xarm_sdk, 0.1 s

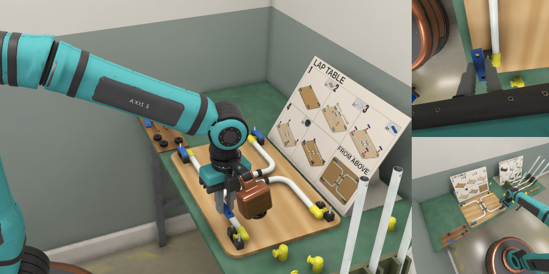R 547 -148 805, 0 1 -100, 100 1 0, 17. Camera 138 -903 1546, 36 76 -54, 90 -44 -1
arm.set_servo_cartesian([546.8, -148.4, 805.4, 179.7, -0.6, 90.8])
arm.set_gripper_position(131)

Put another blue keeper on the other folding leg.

arm.set_servo_cartesian([541.9, -190.8, 805.1, 179.8, 0.5, 85.7])
arm.set_gripper_position(0)
